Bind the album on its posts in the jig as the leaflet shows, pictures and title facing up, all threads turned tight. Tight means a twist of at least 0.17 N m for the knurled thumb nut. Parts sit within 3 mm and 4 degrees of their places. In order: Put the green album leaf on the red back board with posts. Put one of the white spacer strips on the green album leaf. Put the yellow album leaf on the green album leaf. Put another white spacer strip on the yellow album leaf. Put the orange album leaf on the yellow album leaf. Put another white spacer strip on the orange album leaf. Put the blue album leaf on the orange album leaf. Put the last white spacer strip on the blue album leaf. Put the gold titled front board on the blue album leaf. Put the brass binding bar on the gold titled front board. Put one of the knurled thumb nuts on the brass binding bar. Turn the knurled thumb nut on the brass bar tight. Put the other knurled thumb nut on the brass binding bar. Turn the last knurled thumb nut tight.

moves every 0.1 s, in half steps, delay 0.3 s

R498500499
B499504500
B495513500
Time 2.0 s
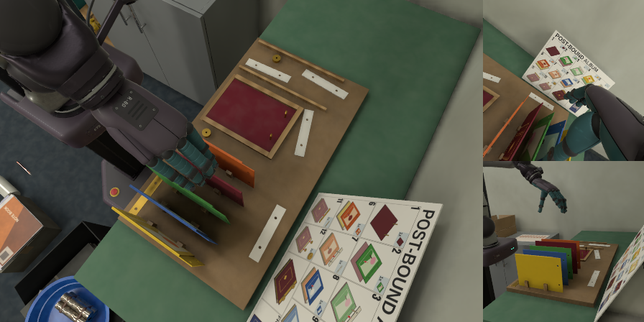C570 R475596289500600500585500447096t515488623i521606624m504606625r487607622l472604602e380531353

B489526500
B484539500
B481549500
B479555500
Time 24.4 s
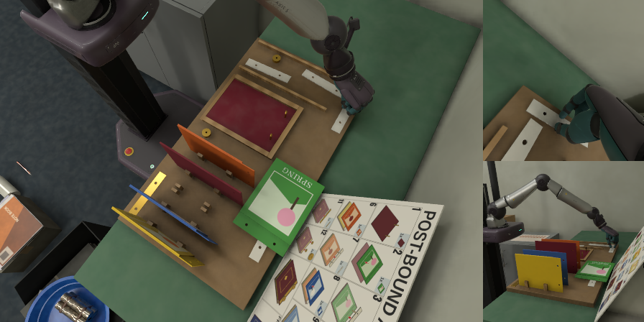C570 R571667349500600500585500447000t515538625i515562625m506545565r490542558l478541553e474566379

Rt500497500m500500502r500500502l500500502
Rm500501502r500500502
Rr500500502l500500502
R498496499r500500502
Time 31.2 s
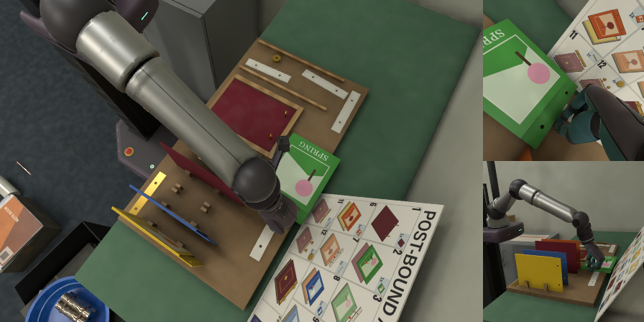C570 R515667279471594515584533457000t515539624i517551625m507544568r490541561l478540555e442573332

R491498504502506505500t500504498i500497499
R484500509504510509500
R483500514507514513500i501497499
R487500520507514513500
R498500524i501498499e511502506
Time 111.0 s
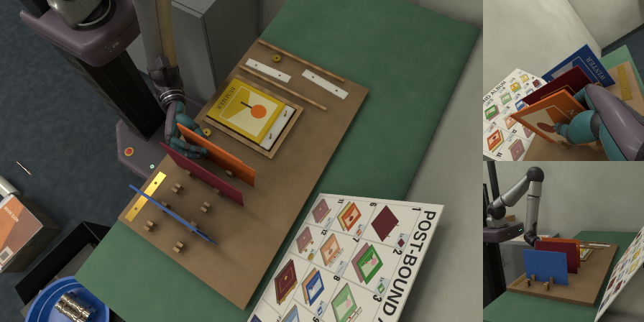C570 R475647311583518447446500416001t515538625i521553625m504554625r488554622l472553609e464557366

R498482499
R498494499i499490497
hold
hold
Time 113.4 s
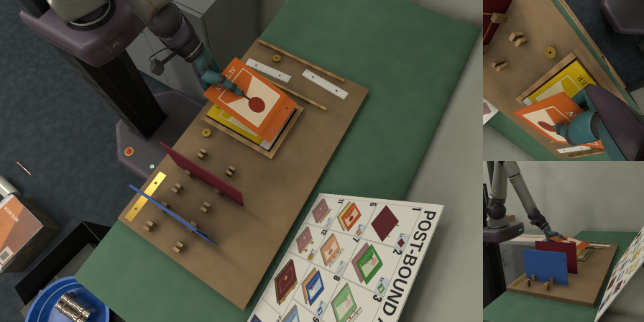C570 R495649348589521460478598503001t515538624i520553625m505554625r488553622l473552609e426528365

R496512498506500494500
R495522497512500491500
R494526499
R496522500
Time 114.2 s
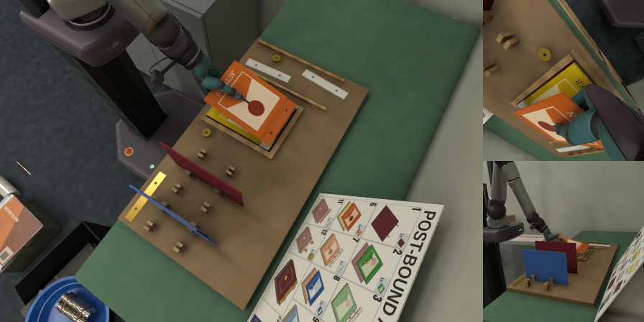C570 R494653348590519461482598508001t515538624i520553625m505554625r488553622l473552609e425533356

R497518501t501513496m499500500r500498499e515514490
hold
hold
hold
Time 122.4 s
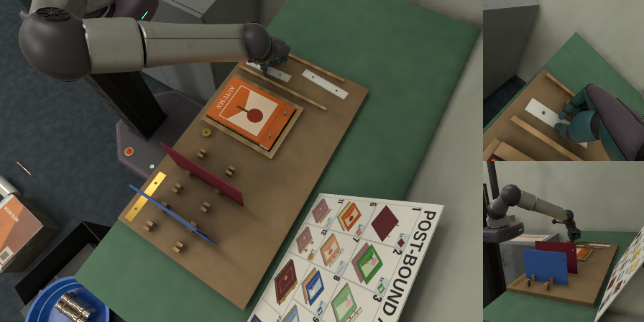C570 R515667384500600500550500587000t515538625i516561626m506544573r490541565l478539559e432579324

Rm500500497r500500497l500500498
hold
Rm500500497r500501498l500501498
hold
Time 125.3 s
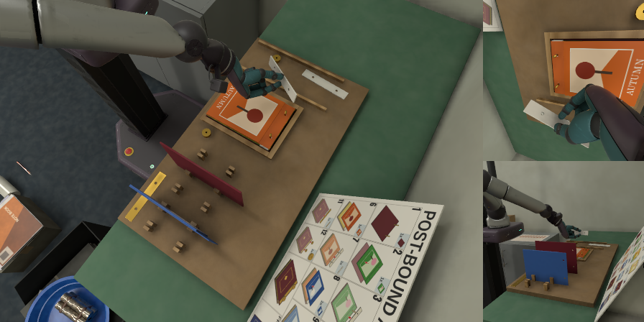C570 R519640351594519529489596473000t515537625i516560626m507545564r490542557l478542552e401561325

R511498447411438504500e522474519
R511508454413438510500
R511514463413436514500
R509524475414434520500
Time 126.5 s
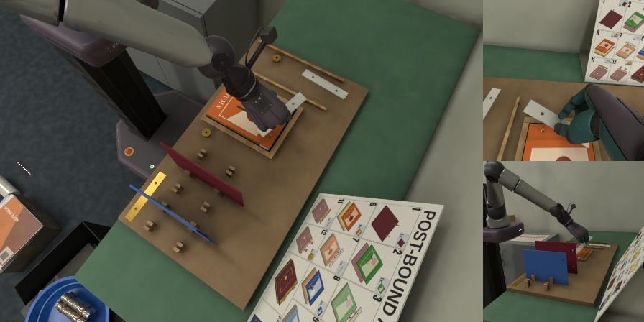C570 R522651335525592531565508425000t515537625i516560626m507545564r490542557l478542552e416551333

hold
hold
hold
hold
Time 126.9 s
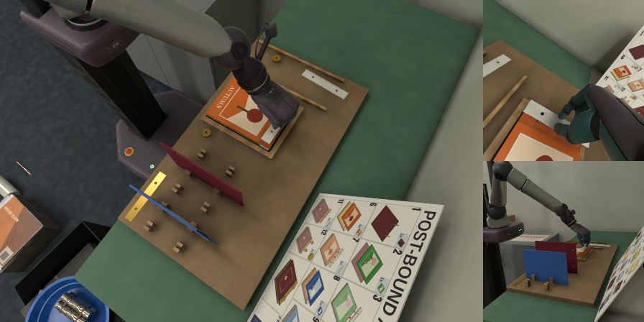C570 R522656335504600508584501445000t515537625i516560626m507545564r490542557l478542552e425550337

R497504501502500496500e494510490
R496508500505500496500
R494512499
R496514500504500497500
R497518501
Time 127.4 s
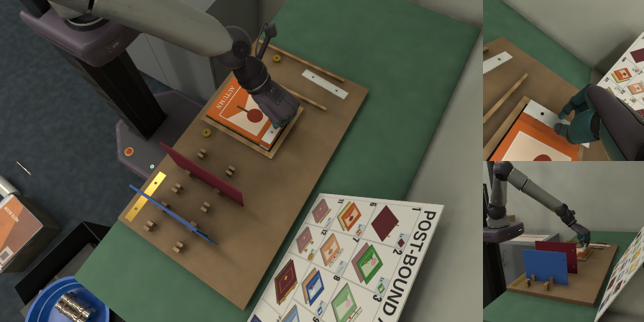C570 R522656335504600506584500446000t515537625i516560626m507545564r490542557l478542552e425550337

R497522501
R497526501
R497526501
R499518502
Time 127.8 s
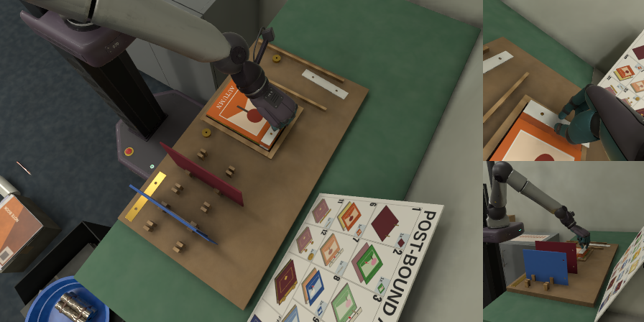C570 R522658335505599509584500446000t515537625i516560626m507545564r490542557l478542552e425552335

hold
hold
R497500501
hold
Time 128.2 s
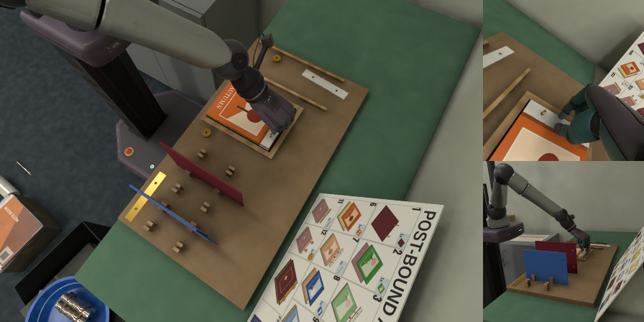C570 R522662335505599509584500446000t515537625i516560626m507545564r490542557l478542552e426555334

hold
Rt500507498i500492498m500499501r500500501l501499501
Rt500498499i500500499m500500502r500498503l501498503
Rt500488499i499508499m500499507r500499506l501498505
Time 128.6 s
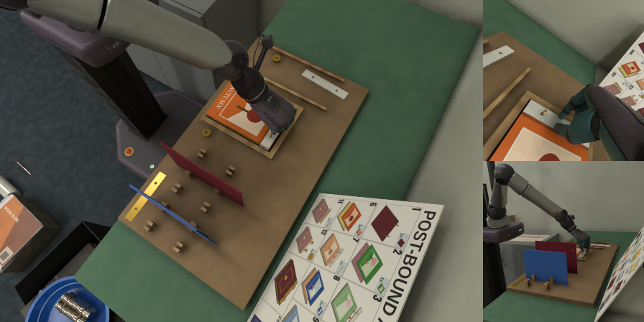C570 R522663335506599509584500446000t515537625i516560626m507545564r490542557l478542552e426555334

Rt500485500i499511500m500499505r500499504l500499503
Ri499510500m500500502l500500502
Rt500494500m500500502r500500502l500500502
hold
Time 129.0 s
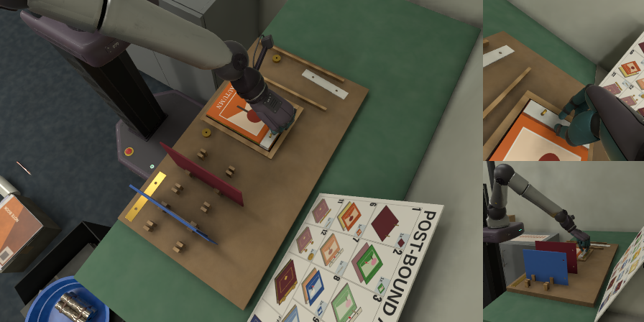C570 R522663335506599509584500446004t515534624i516562625m507544567r490540561l479540555e426555334

Rr500500502l500500502
R497496501m499500502r500500502
R497492501m499500502
R499482502m500500502
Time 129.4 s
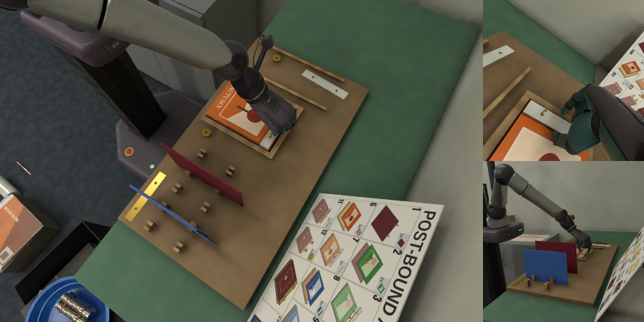C570 R522663335506599509584500446020t515522624i515572625m507543572r490541564l478539558e426555334

R500468500
R499466502
R497474501
hold
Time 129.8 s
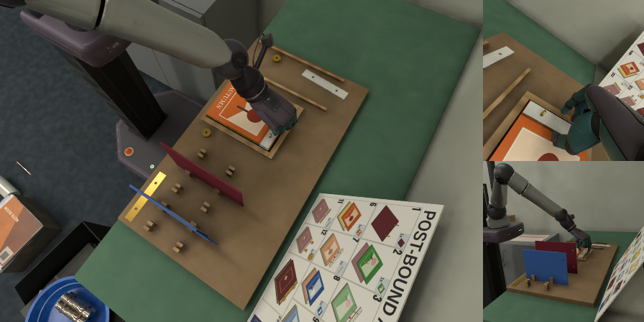C570 R522661335506599509584500446020t515522624i515572625m506543574r490540566l478539559e426554334

hold
hold
hold
Rt500499500i500501501m500500501
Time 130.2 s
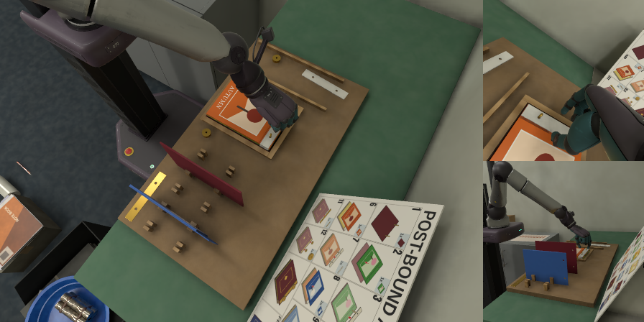C570 R522658335506599509584500446020t515522624i515572625m507543574r490540566l478539559e425551336

Rt500492502i501510502m499501512r500500503l501499501
Rt500480502i502521502m498510532r499501525l502496513
Rt500472499i504527499m497538546r496526550l499509538
Rt500475497i502522496m498559536r496552550l493540546
Ri504512497m500551516r498562527l492567526
Rm501524501r501535506l495550506
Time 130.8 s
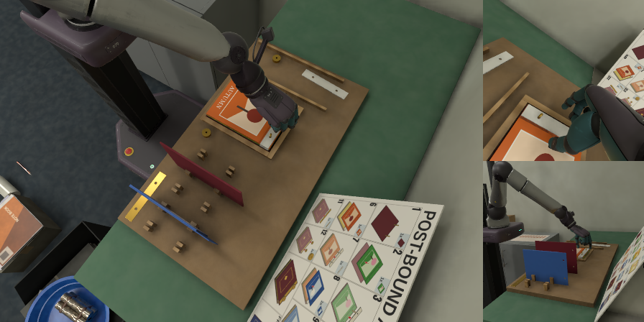C570 R522658335506599509584500446046t515508627i516589628m505548599r490539583l480536568e425551336

Rm500509499r501517498l500523495
Rm500503500r500508498l500508496
Rr500506499
hold
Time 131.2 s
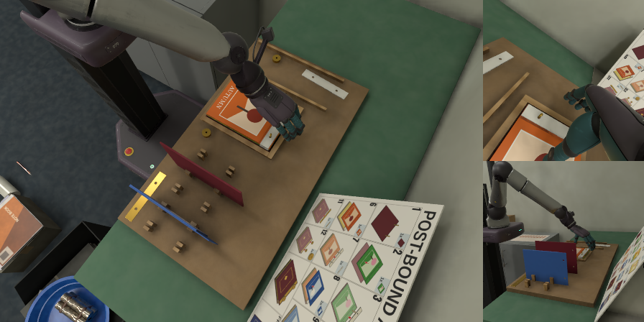C570 R522658335506599509584500446096t515488623i521605624m504603625r487600623l472598606e425551336

R499478502487502502500t500516501i500488501m500488500r500488500l500491504
R499442506468506505500r500488500l500491505
R499402511447508506500t500513500i500487500m500488500r500489500e517428575
R498372512433512502500t500512500i500489500m500488500r500489500l501492503e515418594
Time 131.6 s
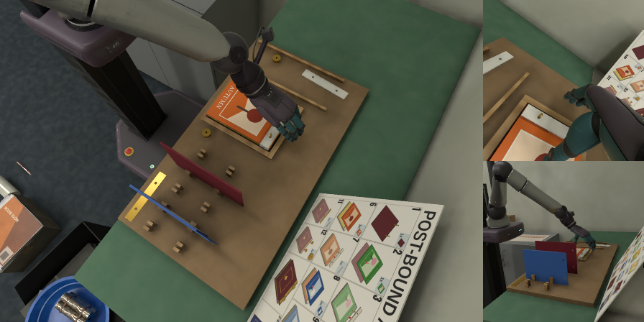C570 R522658335505599508584500446096t515489623i521605624m504606625r487606622l472603603e425551336

R487364507430516499500t500514500i500488500m500488500r500488500l501482502e506422594
R473374499437520495500t500514500i500488500m500488500r500489500
R450396487448526495500t500511500i500488500m500488500r500488500l500489500
R428422473458532493500t500509500i500488500m500488500r500488500l500489500
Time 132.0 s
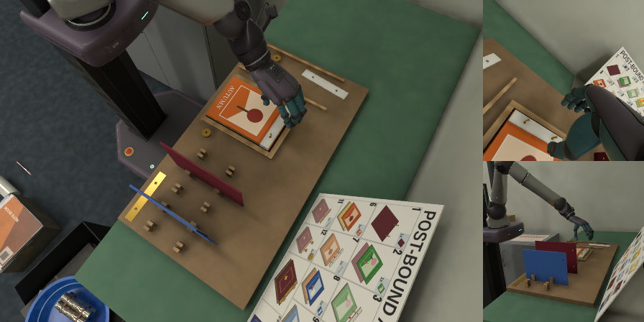C570 R521642335503598480582486444063t515509624i521587625m504588625r487589622l472591609e427542346

R405448458472542489500t500508500i500488500m500488500r500488500l500495500
R380470444483554482500t500501500i500498500m500499500l500496500
R361486434495566472500t501506499i500496499m500498499r500494500l500497500e458476518
R347494429506574460500t500499500i500498500m500499500e449478515
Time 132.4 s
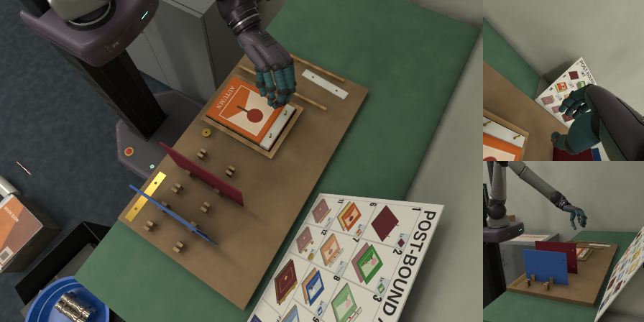C570 R513626332500588453572467439034t515523624i521571626m504572625r487573622l473571609e425531359

R342498426515580447500t500504499i500496499m500496499
R339500424523584433500t500501500i500499500m500496500
R338502426522582421500t500503500i500499500m500501500
R337502428519582410500t500500501i500501501m500499501
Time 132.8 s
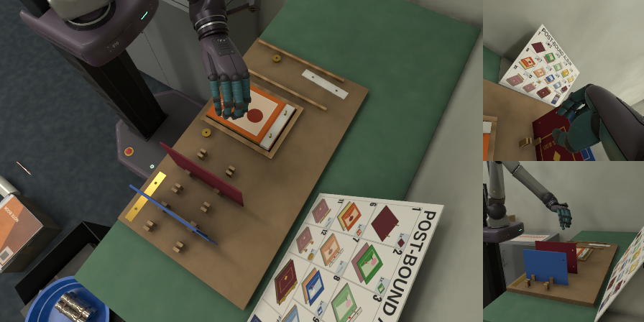C570 R491623321497587451539456419026t515527624i521566625m504569625r487566622l473568609e419527364

R337504432509576403500t500502500i500499500m500499500
R337506435498570399500t500499500i500501500m500498500e440488527
R341512437487558402500i501500500e445502493
R349522439477544408500t500499500i500501500
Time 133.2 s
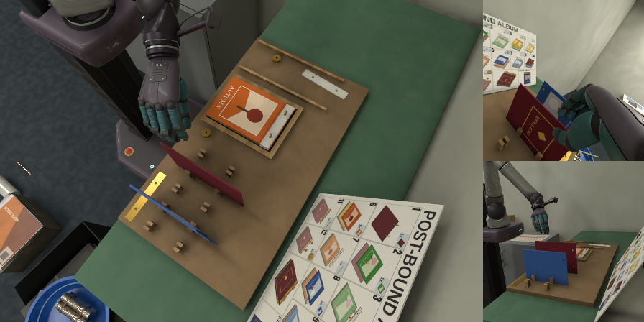C570 R466623309517589459480462410023t515528624i521565625m504567625r487566622l473568609e407522370

R371536444474526418500
R400552453473512428500
R434570462474496434500e427608336
R465594468477482438500e441642323
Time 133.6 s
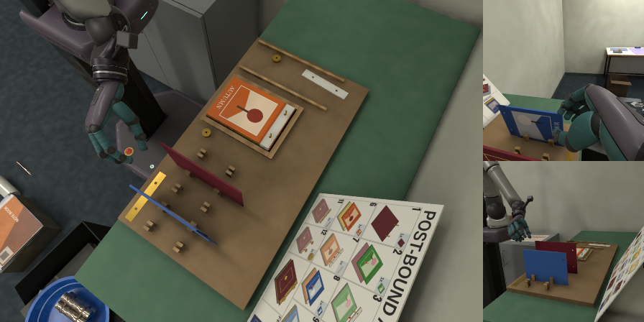C570 R441625298545568442437479426023t515528624i521566625m504566625r487566622l473568609e397521371

R488610475479470441500e446668330
R503614481480464448500
R509594491485466460500
R506558497
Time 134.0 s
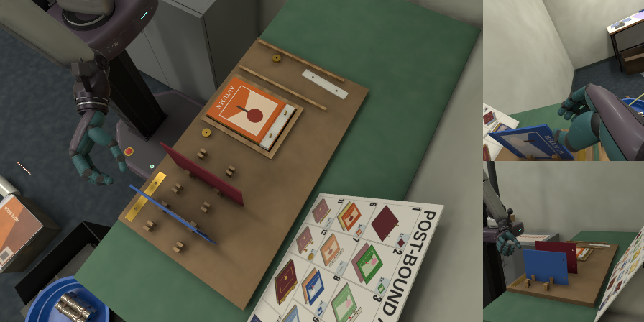C570 R431636291566539436433493426023t515528624i521566625m504566625r487566622l473568609e386535347

hold
R503506504
hold
hold
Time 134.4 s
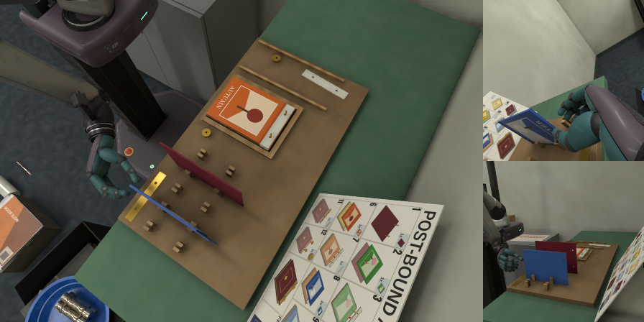C570 R433649289582518446445500416023t515528624i521566625m504566625r487566622l473568609e379560327

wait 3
R501498503
hold
hold
R518500492498500499500t500502500r500497500l500497500
R536500479t500506499i500497500m500499500
R554502468t500501500i500499500
R563500463t500504499i500497499m500498499
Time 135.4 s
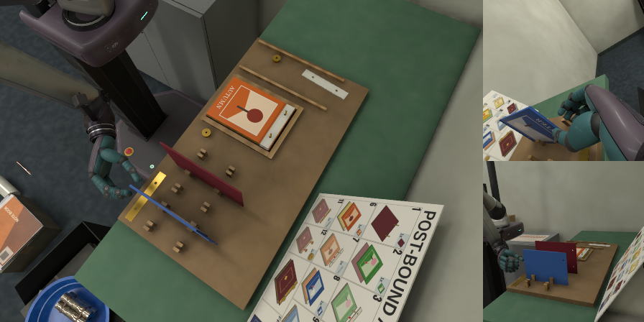C570 R433650289583518447446500416023t515528624i521566625m504566625r487566622l473568609e379562327

R567500461t500499500i500499500m500499500
R567498461t500504499i500498500m500499500
R564498462t500504499i500498500
R557496465t500499501i500499500m500498500
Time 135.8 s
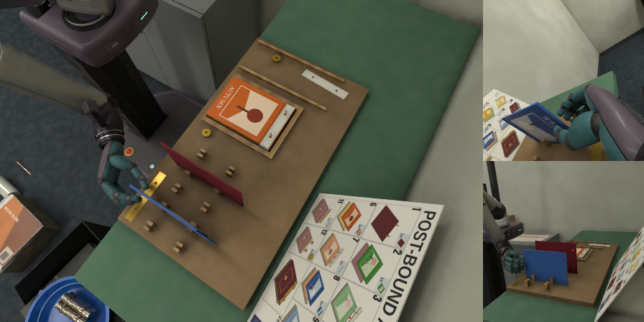C570 R440650285583517447446500416018t515531624i521564625m504564625r487563622l473565609e383563325

R540498476t500499501m500499500
Rt500496501i500501500m500501500
R505498498500500500500t500503500i500498500m500499500
Rt500499500i500501500m500501500
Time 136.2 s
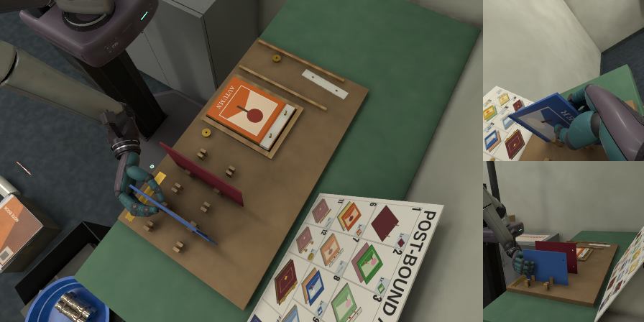C570 R451650278583517447446499416013t515534623i521562625m504563625r487563622l473565609e389564323

Rt500504499i500499500m500499500
Rt500498500i500501500
hold
hold
hold
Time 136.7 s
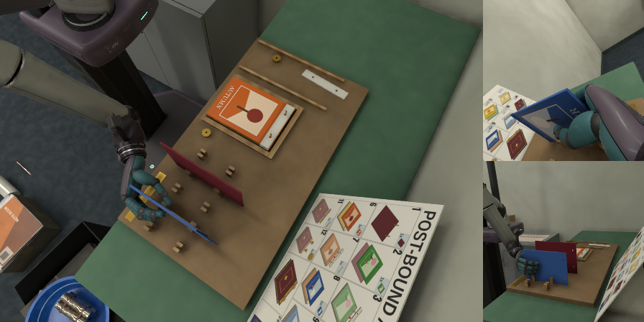C570 R454650276583517447446500416013t515534624i521562625m504563625r487563622l473565609e390564323

hold
Rt500503500i500496500m500496500r500494500l500495500
hold
Rt500504500i500496500m500496500r500494500l500494500
Rt500503500i500496500m500496500r500494500l500494500
Rt500503500i500496500m500496500r500494500l500494500
Rt500503500i500496500m500495500r500499499l500495500
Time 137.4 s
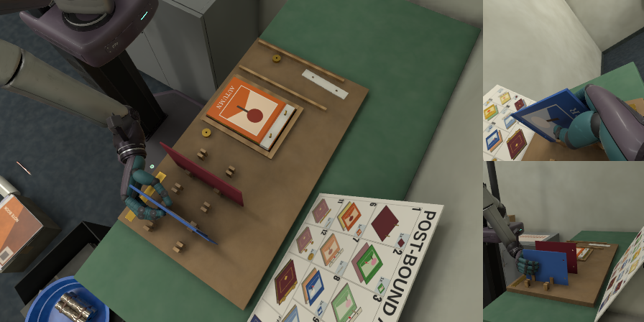C570 R454650276583517447446500416010t515534624i521559625m504559625r487558622l472561609e390564323

Rt500499500i500495500m500495500
Rt499500500m499500500r501498499
Rt500506498i500499499m500500499r500499500
Rt501512496i500498498m500499498l501498499
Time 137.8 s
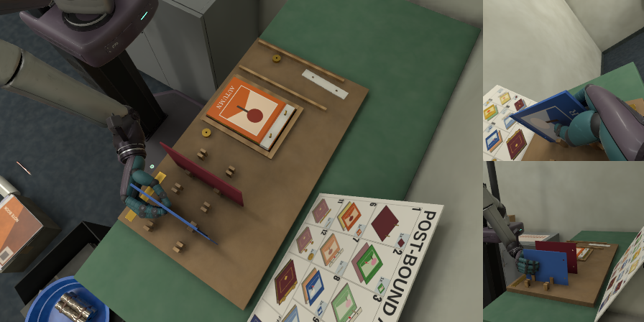C570 R453650276583517447446500416003t515536624i521555625m504555625r487554623l472554610e390564323

Rt502514495i500496497m501497498r500498499
Rt501512496
R498498504i499494498r501497499
hold
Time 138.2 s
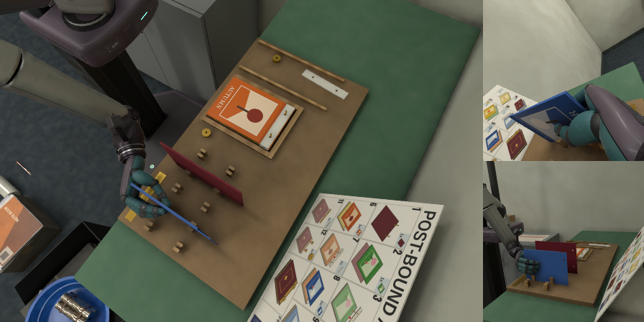C570 R454650276583517447446499416002t515537624i521554625m504554625r487554622l472554610e390564323

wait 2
R498484504
R498462504
R498442504
R500432504
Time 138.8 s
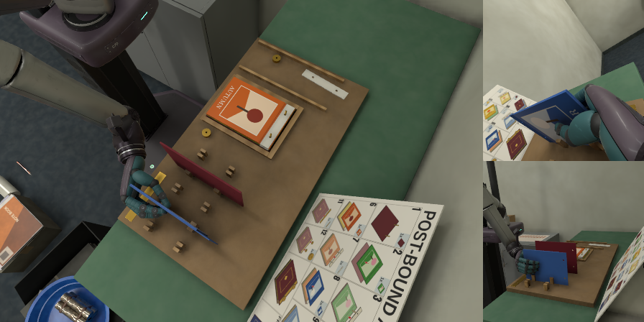C570 R453650276583517447446499416001t515538624i521554625m504554625r488554622l472553609e390564323

R500440504
hold
hold
hold
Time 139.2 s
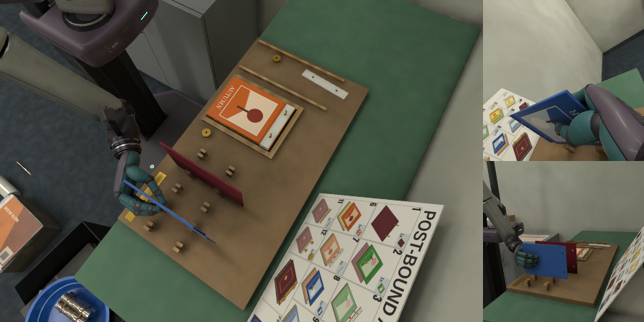C570 R453641276583517447446499416001t515538624i521554625m504554625r488553622l472553609e389558327

R500496500
hold
R499492502501500498500
R501464507510500494500
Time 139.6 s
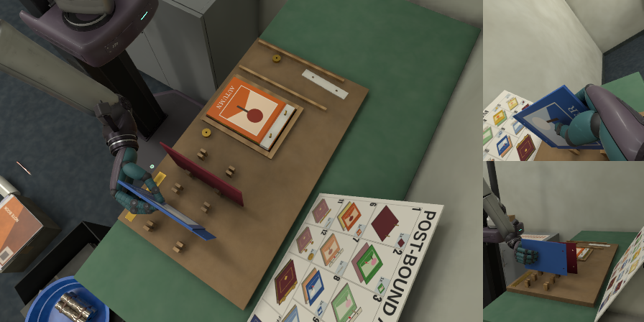C570 R453638276583517447446500416001t515538624i520554625m504554624r488552621l473552609e389553330

R505430512520502488500
R508394518531504485500
R512376525537504481500
R515370531540504481500
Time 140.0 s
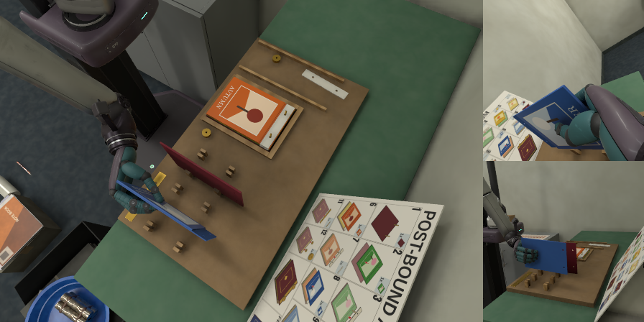C570 R454636276583517447446503416001t515538624i520554625m504554624r488552621l473552609e389552331

R517378536540504481500
R525400547537504481500
R530428557534504484500t502510497m500498500
R541466572534504484500
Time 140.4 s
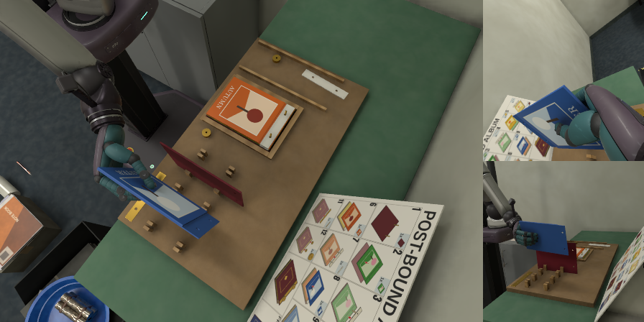C570 R456616280584519449445526420001t515538624i520554625m504554624r488552621l473552609e387532352

R548498585535504482500
R553530595537504481500
R555552600541504479500
R557566601543504480500e512502486
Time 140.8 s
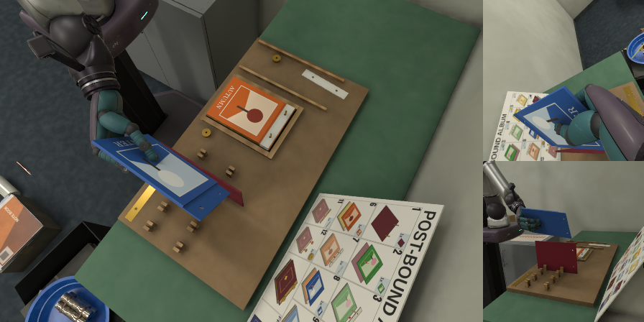C570 R461606289584521451447546429001t516538624i520554625m504554625r488552621l473552609e392520376

R556570603544504478500e509508466
R556572603544504478500
R556572603544504478500
R558572604544504478500
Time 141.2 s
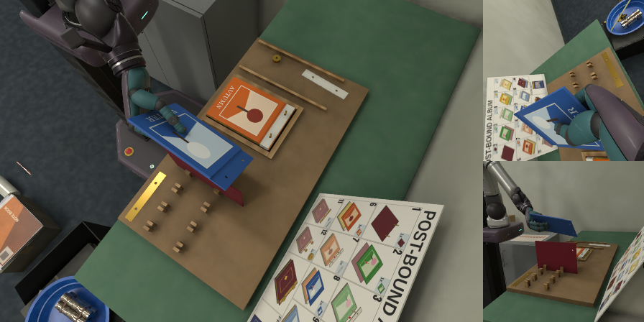C570 R470614306586522453452567443001t516538624i520554625m504554625r488552621l473552609e395518381

R557572606544504478500
R555572605544504478500
R556572603544504478500
R553574599543504480500
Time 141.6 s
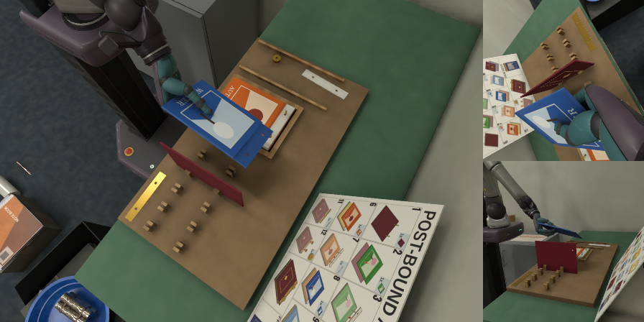C570 R480626322587522456460584463001t516538624i520554625m504554625r488552621l473552609e397521372

R551574596541504479500
R540574578537504481500
R527568555532504483500
R515548531
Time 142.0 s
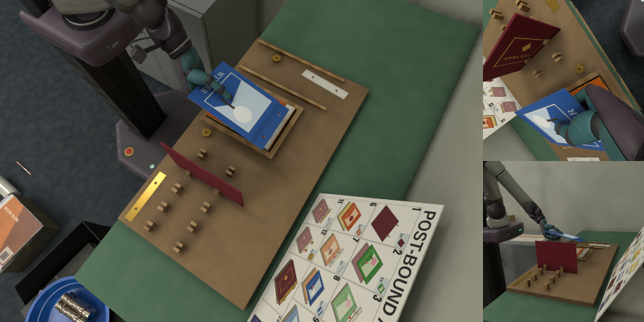C570 R490638339589522459470594486001t516538624i520554625m504554625r488552621l473552609e402529355

R505526516
R501508507504500497500
hold
hold
